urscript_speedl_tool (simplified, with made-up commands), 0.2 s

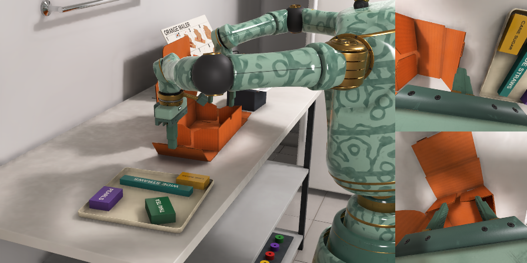R 83 550 1809, -3 100 0, 91 3 -42, 64. L -62 567 1459, 2 100 6, -36 6 -93, 0. Base. Camera 632, 0 34 94, 100 -1 0

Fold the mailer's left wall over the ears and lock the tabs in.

right: speedl(in_tool([0.000, 0.000, 0.000, 0.00, 0.00, 0.00]), a=5)
right: rq_move(97)
left: speedl(in_tool([0.003, -0.044, 0.012, 0.50, -0.04, 0.00]), a=5)
left: rq_move(255)
set_base([0.000, 0.000, 0.00])
